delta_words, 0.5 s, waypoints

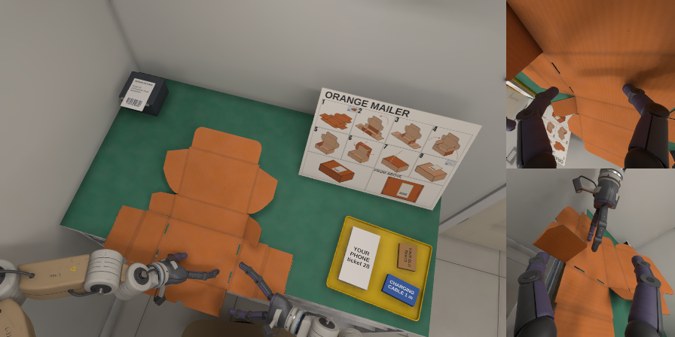R -36 1023 111, -86 21 46, 21 -69 69, 126, tips 0 -74 146, 0 74 147. L -149 1056 184, 51 80 31, -83 36 44, 101, tips 0 59 146, 0 -59 146. Base. Camera 1896, 0 91 41, 100 0 0

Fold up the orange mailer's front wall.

R left 49 down 16 tipaway 0t500500500i500501500 L left 3 down 6 near 1 tipnear 3 cw 2 tipright 4 open 10t500511499i500500500 B500500500
